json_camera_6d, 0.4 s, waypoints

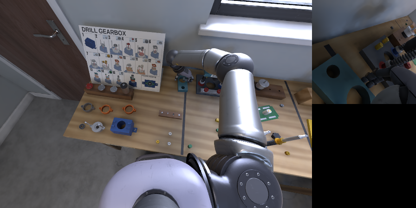R 163 -147 744, -8 42 90, 100 9 5, 72, tips 12 -3 105, 20 81 105, 5 82 105, -8 34 56. Base. Head -6 63. Camera 615, 0 -45 -89
{"arm": {"position": [0.163, -0.147, 0.744], "rotation": [0.058, -0.904, 0.425, 0.995, 0.086, 0.047], "gripper": 0.072, "thumb": [0.012, -0.003, 0.105], "index": [0.020, 0.081, 0.105], "middle": [0.005, 0.082, 0.105], "ring": [-0.008, 0.034, 0.056]}, "base": [0.000, 0.000, 0.000], "head": [-0.100, 1.098]}

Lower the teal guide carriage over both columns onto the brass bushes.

{"arm": {"position": [0.163, -0.147, 0.744], "rotation": [0.058, -0.904, 0.425, 0.995, 0.086, 0.047], "gripper": 0.059, "thumb": [0.013, 0.004, 0.105], "index": [0.019, 0.072, 0.105], "middle": [0.005, 0.074, 0.105], "ring": [-0.008, 0.034, 0.056]}, "base": [0.000, 0.000, 0.000], "head": [-0.099, 1.096]}
